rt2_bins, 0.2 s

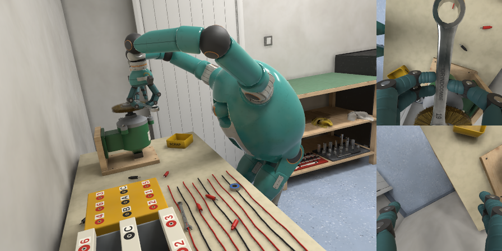R 486 -265 1015, 0 -1 -100, 47 88 -1, 126, tips 0 -75 146, 12 74 147, -12 74 147. L 512 146 1060, -2 -9 -100, 97 26 -4, 14, tips 0 20 130, 12 -11 131, -12 -12 131. Base. Camera 631 1170 1282, -25 -92 -29, -95 29 -12

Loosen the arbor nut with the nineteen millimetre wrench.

0 128 128 128 128 128 128 0 128 128 128 128 128 128 128 128 128 132 120 128 127 128 129 255 128 128 128 128 127 129 128 128 127 128 128 128
